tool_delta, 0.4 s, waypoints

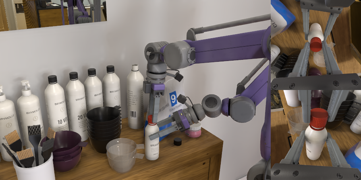R 51 542 901, -91 42 -4, -4 0 100, 50. L 55 476 902, -7 100 -2, 26 0 -97, 31. Camera 649, -1 38 92, 100 2 0

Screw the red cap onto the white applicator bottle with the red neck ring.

R500500500500500500486 L500501502507500604488
